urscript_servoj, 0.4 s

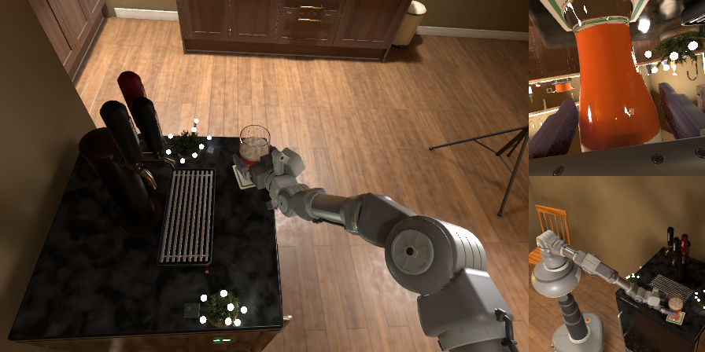R joints 45 87 28 59 -24 -30 -14, 742 -386 102, 90 -32 -30, 34 94 0, 94. Torso joints 305. Camera 399 29 763, 33 -47 -82, -74 -67 8
servoj([0.7880, 1.5247, 0.4803, 1.0214, -0.4135, -0.5322, -0.2382])
rq_move(0)
set_torso([0.305])

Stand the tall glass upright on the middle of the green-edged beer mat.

servoj([0.8656, 1.3721, 0.4454, 1.3838, -0.3425, -0.7026, -0.2990])
